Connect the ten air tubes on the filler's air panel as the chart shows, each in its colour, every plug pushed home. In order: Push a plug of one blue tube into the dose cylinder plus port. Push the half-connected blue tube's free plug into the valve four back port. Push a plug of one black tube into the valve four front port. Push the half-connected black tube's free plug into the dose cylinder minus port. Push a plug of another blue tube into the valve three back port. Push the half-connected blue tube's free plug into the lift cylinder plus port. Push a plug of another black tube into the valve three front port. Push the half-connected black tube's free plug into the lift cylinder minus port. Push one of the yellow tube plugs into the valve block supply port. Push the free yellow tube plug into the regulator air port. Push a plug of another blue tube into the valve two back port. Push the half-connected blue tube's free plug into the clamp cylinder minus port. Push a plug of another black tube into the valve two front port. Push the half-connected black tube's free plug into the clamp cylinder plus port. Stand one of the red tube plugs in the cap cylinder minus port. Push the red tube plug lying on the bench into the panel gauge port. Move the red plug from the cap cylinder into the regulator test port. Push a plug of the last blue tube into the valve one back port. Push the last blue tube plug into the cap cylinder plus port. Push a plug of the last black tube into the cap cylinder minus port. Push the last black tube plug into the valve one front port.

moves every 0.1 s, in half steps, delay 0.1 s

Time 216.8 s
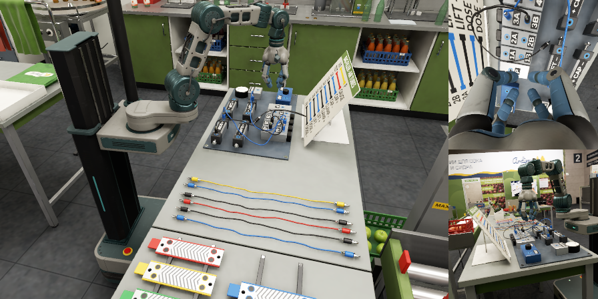C536 R554641562502600498431503572034t500473658i526500657m500526657r474500657e487569535

R504504500503482503500
R504504498501490502500
hold
hold
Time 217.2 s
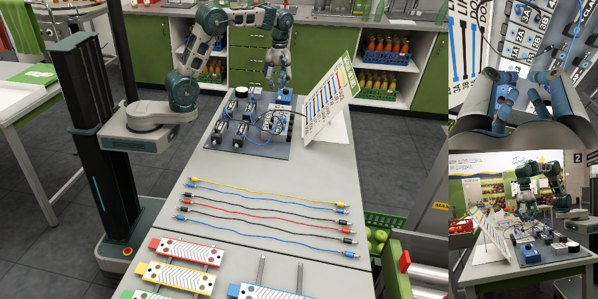C536 R555642563500600500423500564034t500473658i526500657m500526657r474500657e489569535

hold
R493478499501502497500t500505500i495500500m500495500r505500500
R486456498502506495500t500504498i495500498m500495498r505500498
R481454493501526493500t500504500i496500500m500496500r504500500
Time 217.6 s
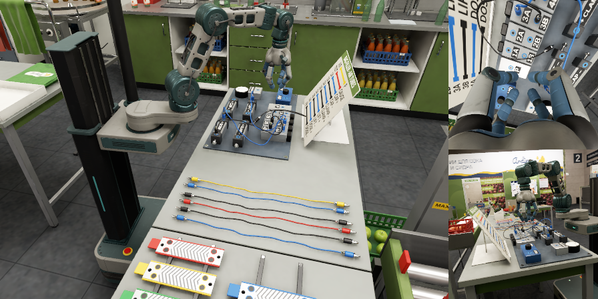C536 R555639562502600500424501564030t500476658i524500657m500525657r475500658e486568534

R482464490499548492500t500505498i494500497m500494497r507500497
R482472490497562493500t500501501i499500501m500499501r501500501
R482474488497566493500t500504499i494500498m500494498r506500498
R480478485497568493500t500498501i503500502m500503502r497500502
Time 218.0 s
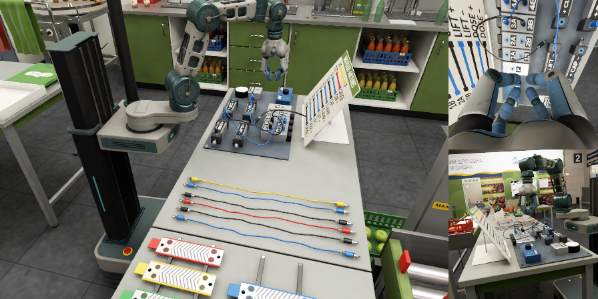C536 R551631560507600498452505587021t500480657i520500656m500520656r480500656e479565534

R482482484498568495500i502500501m500502501r498500501
R482486484496568495500t500498501
R484490483495568498500
R484494483498568501500
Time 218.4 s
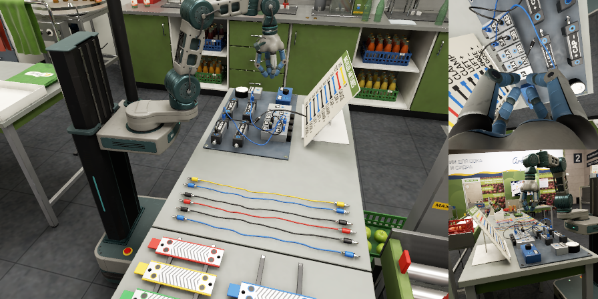C536 R547627556509599492500508600024t500478658i521500657m500521657r479500657e476564538

R485498481504568505500
R486500478507568506500
R488502479509566505500e503500444
R493504484510558502500e498500407
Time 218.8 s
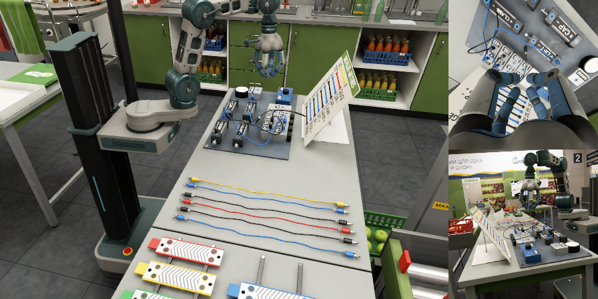C536 R544626553503600493548505587024t500478658i521500657m500521657r479500657e478564535

R491502480512548501500e494504400
R491496484513546501500e491502416
R492496488517550499500e487496438
R493502484521556497500
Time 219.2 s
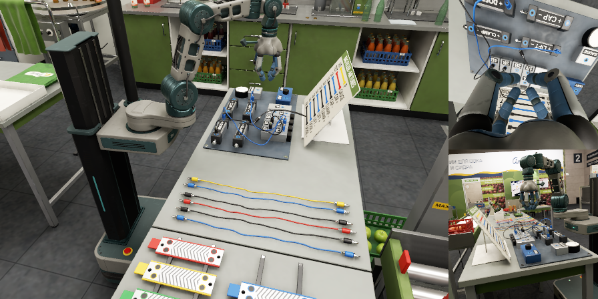C536 R542627549501600499578500563024t500479658i521500657m500521657r479500657e476564519

R489512481524560494500
R491516484525560491500
R494518487525560487500
R496520486524562485500
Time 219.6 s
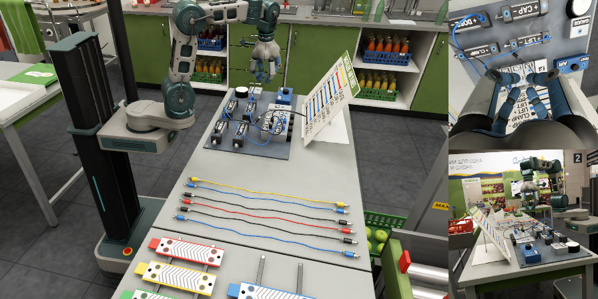C536 R541629546509599513597488522024t500479658i521500657m500521657r479500657e467562512

R498524490522562481500
R501530493520558476500
R505544496521548469500
R508560499522534462500
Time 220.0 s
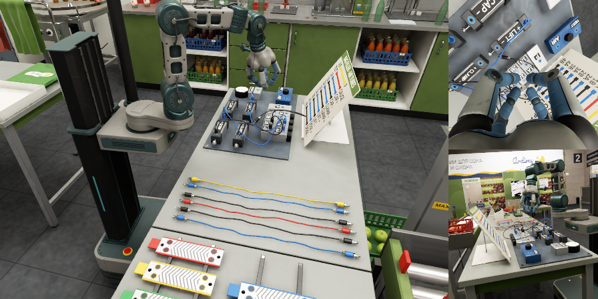C536 R542635545532593520593473476024t500479658i521500657m500521657r479500657e453561507

R511572500519518463500
R512576501515506469500
R508566503509500481500e524498496
R503552501504498489500e531498495
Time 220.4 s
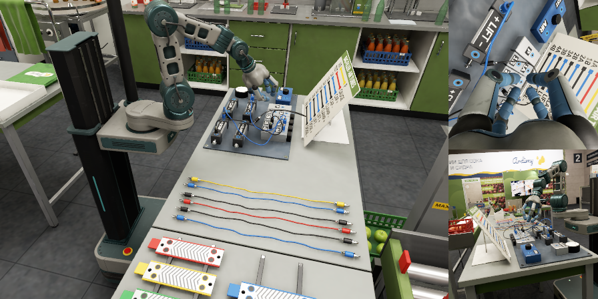C536 R545650545555580526581457460024t500479658i521500657m500521657r479500657e452561506

R500530500e521500497
hold
R499502503
hold
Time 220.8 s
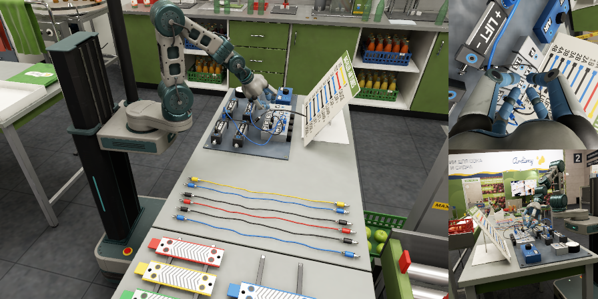C536 R545655545557578527580455460024t500479658i521500657m500521657r479500657e455561505

R498502501
R496510511
R491522524e518500505
R491536528e531502510
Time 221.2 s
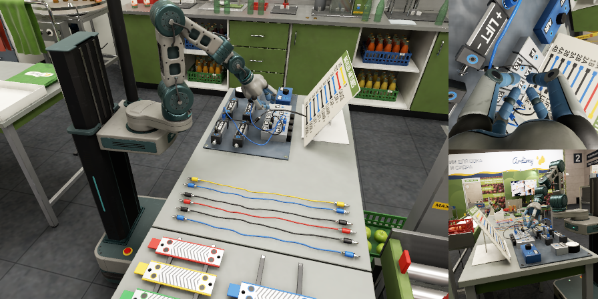C536 R545657547557578528580455460024t500479658i521500657m500521657r479500657e457561506

R492546521e538504516
R496548515e541506519
R502546510e541508519
R504536505e533510516
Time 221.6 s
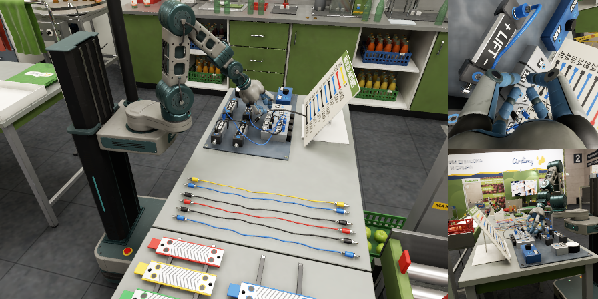C536 R543666551557578527580455461024t500479658i521500657m500521657r479500657e465562510

R503528501t500505500i496500501m500496501r501500502e525510511
R504520500i496500500m500496500
Rt500506500i495500500m500495500r489500506
R504510509t500506500i495500500m500494500
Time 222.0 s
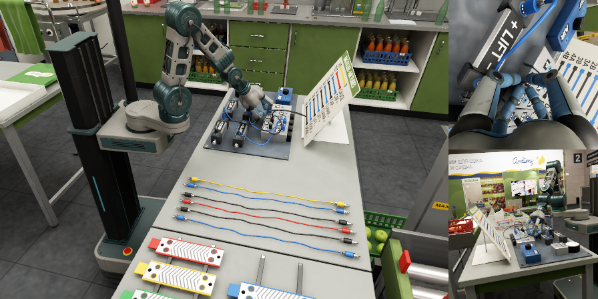C536 R543670551557577527580455460017t500483658i519500658m500519658r493500651e468563511

Rt500506500i495500500
Rt500506500i495500500m500495500
Rt500507499i495500500m500494500
Rt500508499i495500500
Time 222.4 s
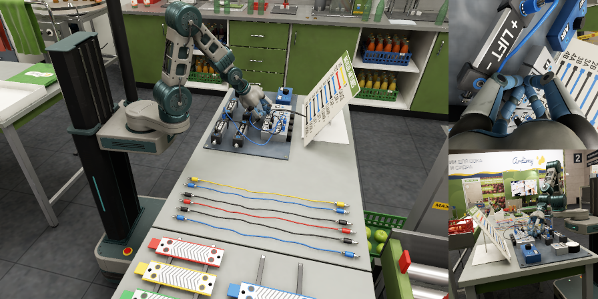C536 R544670551558577527580454460008t500487659i513500658m500514658r491500651e467563511

Rt500509498i495500500m500493499
Rt500503498i494500499m500492498
Ri493500499m500491498
Ri492500499m500490498
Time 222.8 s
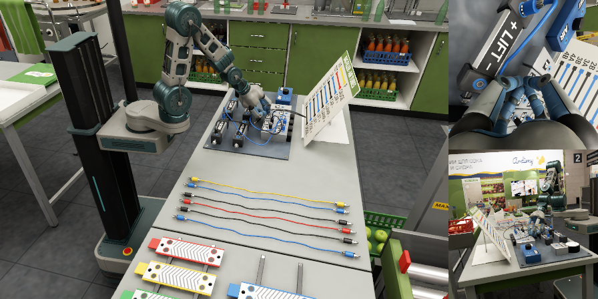C536 R544669551558577527579454460005t500489660i511500659m500513660r490500652e467563511

Ri491500499
Rt500505498i494500497m500492497r490500505
Rt500509496i489500493m500487493r496500503
Rt500510496i487500492m500485492r498500502
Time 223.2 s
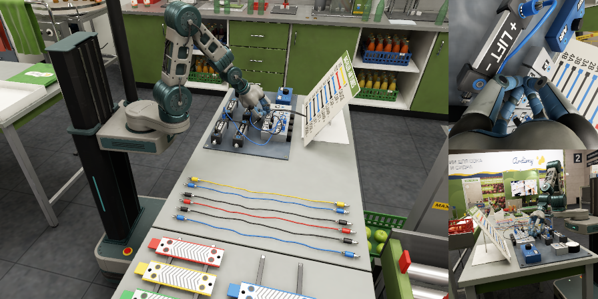C536 R543669551558577527579454460005t500488659i510500661m500512661r489500652e467563511

hold
hold
R504506505t500507496i489500494m500486493
R504498505t500503497i494500496m500492495r498500504
R504490505t500490500i508500498m500506497r491500505
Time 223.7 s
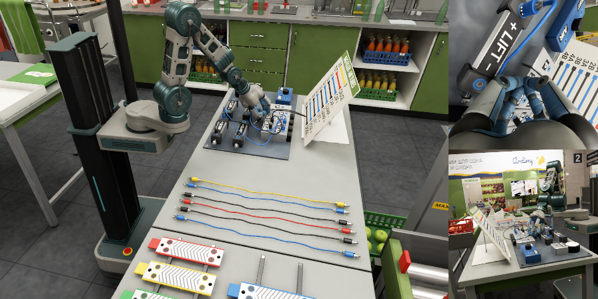C536 R543669551557577527580455460003t500489659i510500660m500512660r489500652e467563511

R504480505501500502500t500487500i513500498m500511498r489500505
R505464502499500503500t500490499m500510498r490500503e479496479
R502446499497498508500i507500500e469494470
R501422497493490514500i503500500r498500501
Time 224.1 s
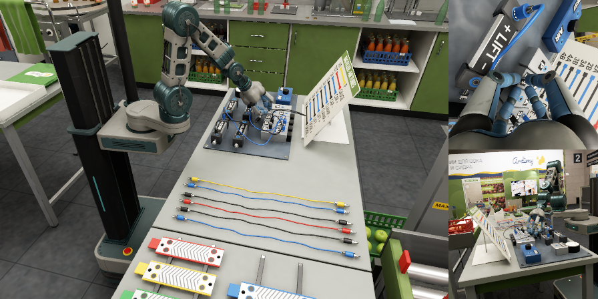C536 R544663552556579526581456461023t500478658i521500658m500520658r479500657e462562507

R505406498490480522500
R509412496483466530500r501500500
R513430490477454532500
R519454489475448531500
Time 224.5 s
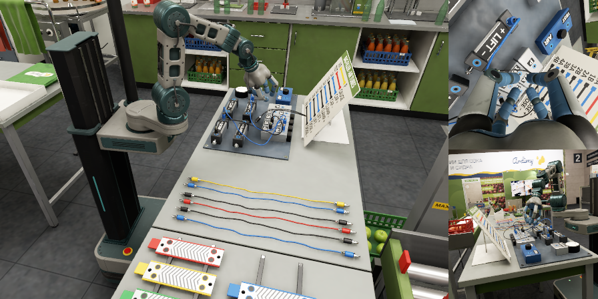C536 R545646551536589526593468481025t500478657i522500658m500522657r478500658e462562504

R523470488471446528500
R528482490469444525500
R534490493470442520500
R541494495472442515500
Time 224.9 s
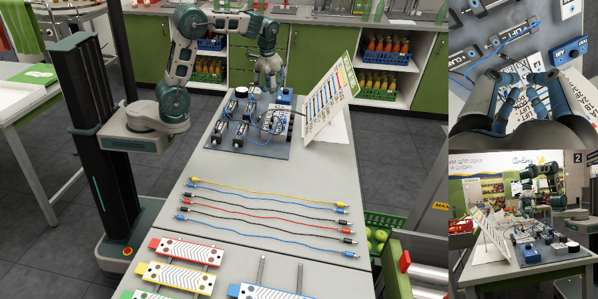C536 R549640549510598515596487524025t500478657i522500658m500522657r478500658e480566512

R546496495472440510500
R554496498478438505500
R561498503487436501500
R569502506494434501500
